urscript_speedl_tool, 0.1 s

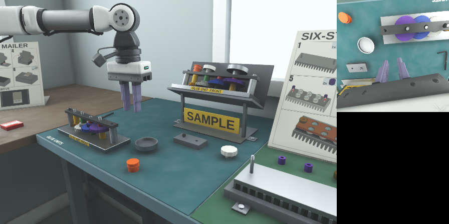R -106 182 632, 0 100 -1, -85 0 52, 24. Base. Camera 269, -1 30 95, 100 4 0

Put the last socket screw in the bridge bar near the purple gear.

speedl(in_tool([-0.050, -0.213, 0.021, 0.00, -0.07, 0.16]), a=5)
rq_move(199)
set_base([0.000, 0.000, 0.00])
